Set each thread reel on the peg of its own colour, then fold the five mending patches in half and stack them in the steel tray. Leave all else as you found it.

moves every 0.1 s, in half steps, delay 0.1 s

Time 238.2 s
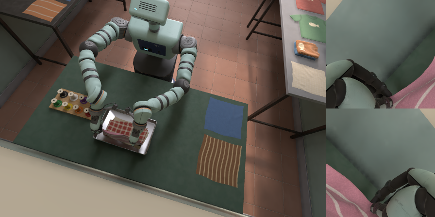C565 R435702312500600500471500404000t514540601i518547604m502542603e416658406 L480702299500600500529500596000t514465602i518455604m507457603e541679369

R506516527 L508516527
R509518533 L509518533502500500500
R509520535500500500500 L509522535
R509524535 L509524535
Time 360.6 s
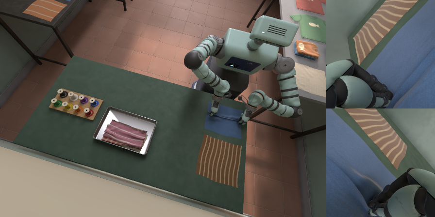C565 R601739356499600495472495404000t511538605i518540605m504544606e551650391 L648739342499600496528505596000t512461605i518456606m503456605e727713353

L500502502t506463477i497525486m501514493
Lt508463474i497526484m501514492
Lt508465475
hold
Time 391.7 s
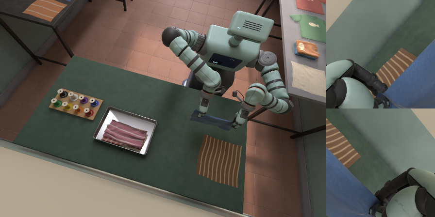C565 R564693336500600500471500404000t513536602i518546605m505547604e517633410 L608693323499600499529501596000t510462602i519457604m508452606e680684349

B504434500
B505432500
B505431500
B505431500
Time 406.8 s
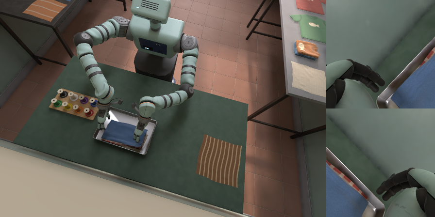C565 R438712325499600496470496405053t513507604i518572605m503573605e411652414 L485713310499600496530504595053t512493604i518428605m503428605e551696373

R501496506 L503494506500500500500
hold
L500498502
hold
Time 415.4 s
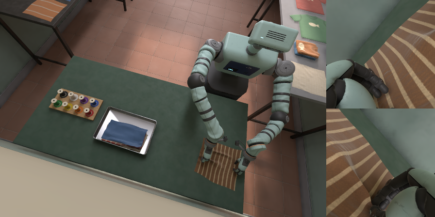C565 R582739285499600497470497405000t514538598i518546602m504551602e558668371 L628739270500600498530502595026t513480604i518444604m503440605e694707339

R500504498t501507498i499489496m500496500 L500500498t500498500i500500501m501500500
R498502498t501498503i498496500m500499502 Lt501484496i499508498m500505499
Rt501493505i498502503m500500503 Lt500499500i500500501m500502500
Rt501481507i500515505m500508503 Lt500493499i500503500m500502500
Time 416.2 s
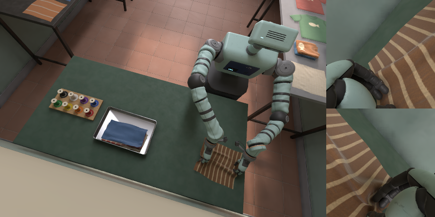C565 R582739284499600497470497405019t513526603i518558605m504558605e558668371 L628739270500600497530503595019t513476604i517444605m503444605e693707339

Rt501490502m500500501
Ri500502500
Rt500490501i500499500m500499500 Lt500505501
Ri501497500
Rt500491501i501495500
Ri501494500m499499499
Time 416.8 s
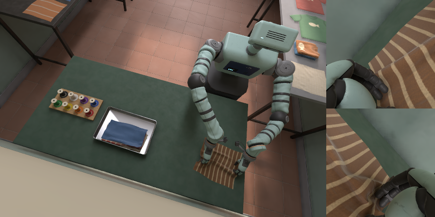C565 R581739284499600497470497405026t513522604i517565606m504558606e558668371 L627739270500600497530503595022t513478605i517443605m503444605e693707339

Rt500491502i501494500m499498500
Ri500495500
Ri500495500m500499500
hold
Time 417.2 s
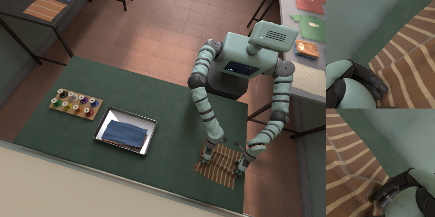C565 R581739284499600497470497405023t513522604i518559606m503557605e558668371 L628739270500600497530503595023t513478605i517443605m503444605e693707339

hold
hold
R503496506i500499499 L501492504
R503488506t500490501 L503484504t500504500
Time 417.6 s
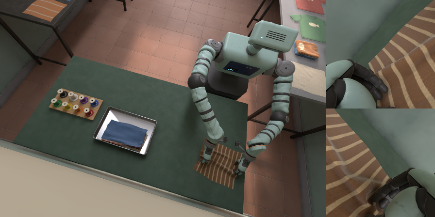C565 R582739284499600497470497405021t513522605i518556606m503556605e558668371 L628739270500600497530503595023t513479605i517443605m503444605e693707339

R501480506i500501500 L503476504t500501500
R501474506t500503499 L501474506t500497500
R503474506t500507499 L501476506t500497500
R503478508t500507499 L503480506
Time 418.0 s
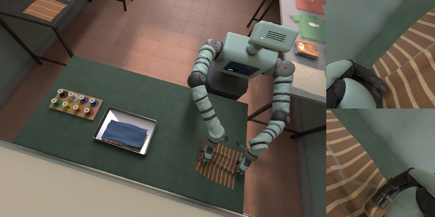C565 R582735284499600497470497405028t513516605i518556605m503556605e557666372 L628734270499600497530503595024t513480605i517443605m503444605e694706338

R507484517502500500500 L506484513
R510486527502502500500 L507486521500502500500
R516488540502504500500 L511486531502504500500
R520490550t500501500 L516488536502504500500
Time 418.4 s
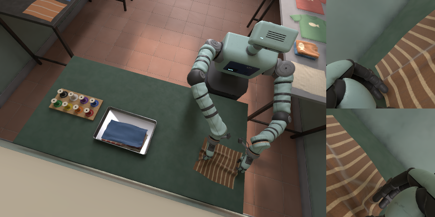C565 R584732288499600497469497405023t513521605i518556605m503556605e556662373 L629731273500600497531503595023t513479605i517443605m503444605e696706338

R520494550502504500500 L516494538502504500500
R517498548502504500500 L514498538502504500500
R517504544502504500500 L514506536502504500500
R514510540502504500500 L513510532502504500500
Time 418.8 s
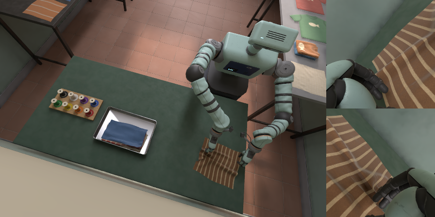C565 R588731299500600498466498406022t513522605i518556605m503556605e553657376 L632731281499600498534502594023t513479605i517443605m503444605e702709339

R511512533 L510512527
R507512521500502500500 L507512519
R504514512 L504514512
R503516508 L501516506
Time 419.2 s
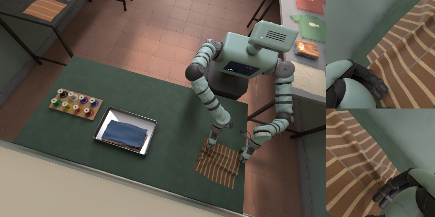C565 R590734305500600498464498407022t513522605i518556605m503556605e553656377 L634734286499600499535502594023t513479605i517443605m503444605e706712341

R501516506 L501514504
R501512504 L501512504
R500506502 L501506504
hold
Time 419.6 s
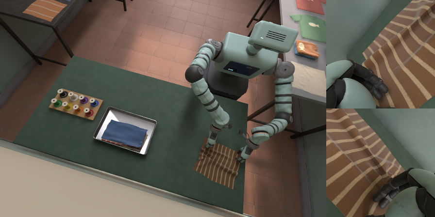C565 R590738305500600499464498407022t513522605i518556605m503556605e553658376 L634738286500600499535501594023t513479605i517443605m503444605e707714342

hold
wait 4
R500498500
hold
hold
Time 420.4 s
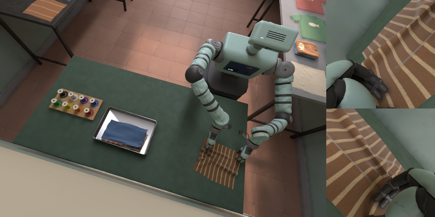C565 R590738305500600499464498407022t513522605i518556605m503556605e553659376 L634738286500600499535501594023t513479605i517443605m503444605e707714342

hold
R501498504 L500500502
R501500504 L500502502
R498502502 L500502502
R500502502 L500498502
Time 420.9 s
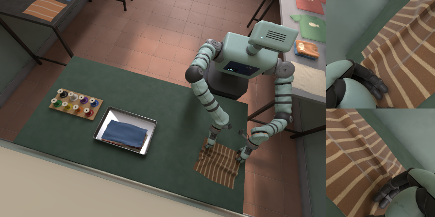C565 R590739305500600498464498407022t513522605i518556605m503556605e553659376 L634739286500600499535501594023t513479605i517443605m503444605e707715342

Lt500499500
L500498502
R498502502 L501500504
R499502506 L501500508t500500499
R502502510t499500500 L502498512t500500499
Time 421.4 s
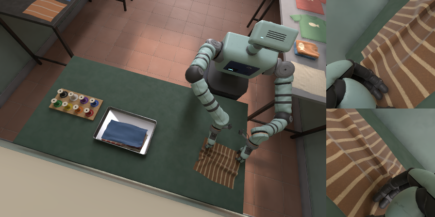C565 R590739305500600499464499407022t513522605i518556605m503556605e553659376 L634739287499600499535501594022t513478605i517443605m503444605e707715342

R502500512500498500500 L504498514
R500500514 L505498517500498500500t500502500
R501500518500498500500t499497500 L506500523500496500500
R503500522502496502500 L506500527
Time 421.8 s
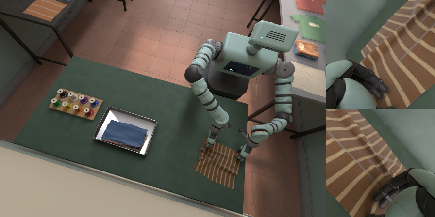C565 R590739307500600498465498406020t513524604i518558606m503556605e552658376 L635739289499600499535502594023t512478604i517443605m503442606e709716343

R503500522502496502500t499496500i500497499 L507500529500498500500
R504500524500496500500 L507500529502496500500m500503499
R504500526500496500500t500499500 L507500531502496500500
R504500524502496500500t500499501i500497499 L507500533500496500500m500504499
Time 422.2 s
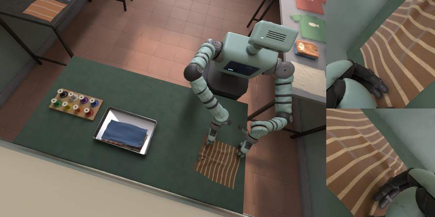C565 R591739311499600498468498405022t512522604i518558605m503556605e551657377 L636739295499600498533502595024t512478604i517443605m503441606e711718344

R504500524502496500500 L507500533500496500500t500500501
R504500524i500501500m501500500 L507500529502496500500
R503500522500498500500t500496501 L504500528t500503501
R503500518500496500500t500495501 L504500524500498500500t500506501m501500500
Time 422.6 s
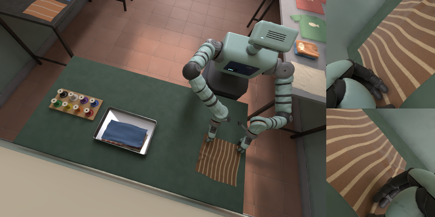C565 R592739315500600499470499405019t513525604i518555604m503557605e549656379 L638739301499600498530502595017t513474604i517443605m503445605e713720345

R502502516i500501501m500499500 L505500519500498498500i500501500m500499500
R502502514t500494501 L505500517502498498500t501508502
R502500512t499493501 L504500516502498500500t501508502
R502500510502498500500t499493501 L502500512t500509502
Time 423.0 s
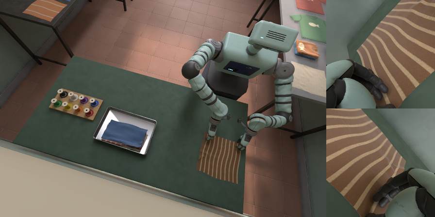C565 R592739318500600499472498404020t513525604i518558606m504557605e548656380 L639739305500600498528502596018t513474604i517443605m503444605e714721346

Rt499494501i500498499m500499500 Lt500510502
Rt500501500
Rt500503500i500496499 Lt500510501
Lt500510501
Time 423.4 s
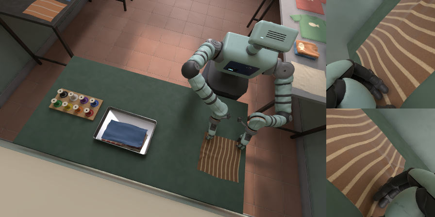C565 R593739319500600499473499404025t512519605i518557605m504556605e548655380 L639739306499600499528501596019t513475604i517444605m503444605e714721346

R500496502i500500501m500501500 L500498502t500511501i500499500m500499500
R500490502498500500500t501502499i500501500 L500492502
R500482500t500501499i500502500m500502500 L500484502500498500500t500510501m500498501
R500478500t500499500m500501500 L500478502t500502500i500499500
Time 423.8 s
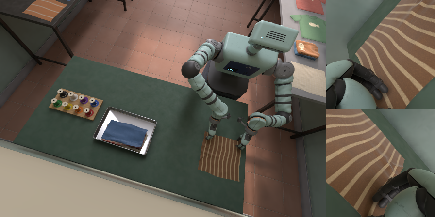C565 R593738319500600499473499404023t513522605i518556605m504557605e548655380 L639739306499600499528501596028t513483605i517443605m503443605e714721346

R500478500t500497500i500503500m500502500 L500476500t500497499i500498500m500497500
R500480498 L500478498t500494499m500498500
R497482490t500495500i500504500m500504500 L498480490t500498499i500496500m500496499
R493482481 L493482483498498500500m500497500
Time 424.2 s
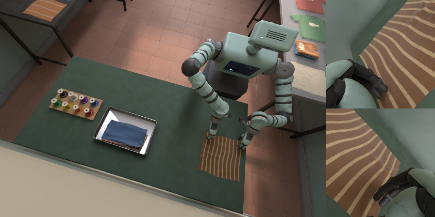C565 R592734318500600499473499404027t513520604i518559605m504559605e547653381 L639734305499600499527501596030t513483605i518441605m503441605e713719345

R492482471498500502500t500495500i500504500m500504500 L490484473t500505500i500494500m500494500
R488484463t500495500i500505500m500505500 L488484463
R485488458 L485486458t500505500i500495500m500495500
R483492456t500495500i500505500m500505500 L485490458t500505500i500495500m500496500
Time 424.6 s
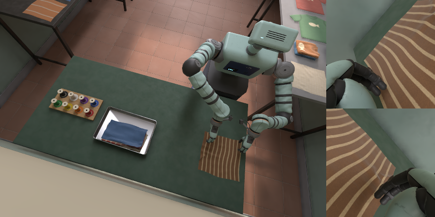C565 R590731312499600498473498404037t512514604i518564605m504564605e548652381 L637731299500600498526502596038t513486604i518436605m503435605e709716343

R483496456498498500500 L485496458t500504500m500496500
R485500456t500494500i500506500m500506500 L485500458t500505500i500495500m500495500
R488504459t500496500i500504500m500504500 L486504460t500504500
R489508465t500495500i500505500m500505500 L488508463t500505500i500496500m500496500
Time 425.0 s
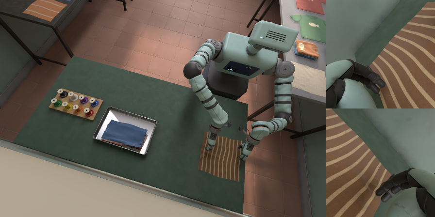C565 R587731301499600498474498404048t512509605i518569605m504570605e550655378 L633731289500600499526501596048t513491604i518430605m503430605e704712341

R490510473 L492510473i500497500m500497500
R493510483 L496510484
R499510492 L497510492
R499512496 L499512496
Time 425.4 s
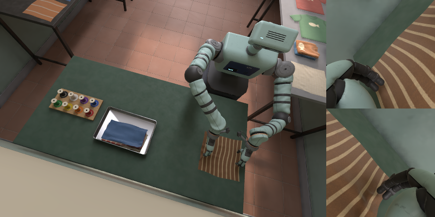C565 R585733295499600498474498404057t512505605i518574605m503574605e553659376 L631734282500600499526502596057t513495604i518426605m503426605e701711340

R500514498 L500514498
R500514500 L500514500
R500510502 L500510502
R500504502 L500504502
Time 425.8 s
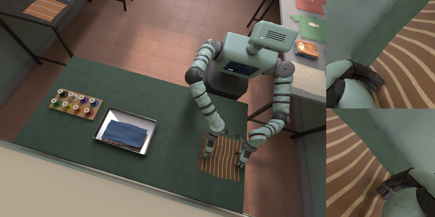C565 R584737294499600498474498404057t512505605i518574605m503574605e553662375 L631737281499600498526502596057t513496604i518426605m503426605e700712340

hold
hold
hold
R501502504 L503500504
R503506506502500500500 L505502505502500500500
